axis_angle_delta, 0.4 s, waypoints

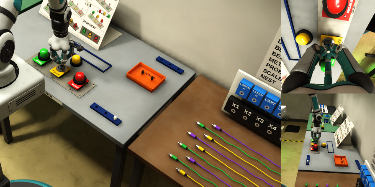R 483 178 71, 0 0 -100, -73 68 0, 6, tips 0 -10 147, 10 -3 147, 7 9 146, -7 9 147, -11 -3 146. Base. Camera -356 -773 1214, 59 36 -72, 63 -77 13

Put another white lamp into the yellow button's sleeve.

position: 0.0 -0.1 -0.2; rotation: 0.74 -0.60 0.32 0.2; gripper: 1.7; thumb: 0.0 2.2 -1.5; index: -2.9 0.9 -2.3; middle: -1.7 -2.3 -2.2; ring: 1.9 -2.6 -2.4; little: 2.7 0.8 -2.1
